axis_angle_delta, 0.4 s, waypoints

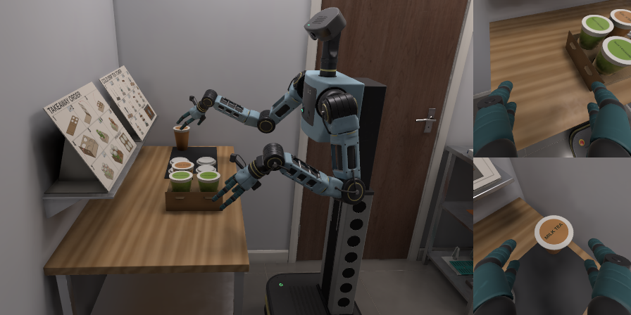R 621 -481 176, 50 -50 -71, -71 -71 0, 106, tips 18 -61 131, 19 61 131, -19 60 132, -19 -61 131. L 449 292 150, 67 -24 -71, -34 -94 0, 112, tips 19 66 131, 19 -66 131, -19 -66 131, -19 66 131. Base. Camera 488 1390 717, -6 -93 -37, -100 6 2

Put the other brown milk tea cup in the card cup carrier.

right position: 4.4 -5.0 -7.4; index: 0.0 0.1 0.0; middle: 0.0 0.0 0.0; ring: 0.0 -0.1 0.0
left position: 0.0 0.0 0.0; thumb: 0.0 0.0 0.0; index: 0.0 0.0 0.0; middle: 0.0 0.0 -0.1; ring: 0.0 0.0 -0.1
base: 0.0 0.0 0.0
